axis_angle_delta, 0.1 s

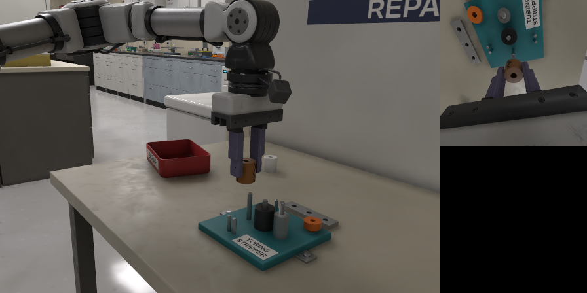R 612 -340 100, 1 0 -100, -97 26 -1, 31. Camera 112 -655 292, 78 57 -26, 60 -80 2

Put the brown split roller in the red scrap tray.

position: 2.2 4.4 0.6; rotation: 0.69 0.70 0.18 0.1; gripper: 0.0
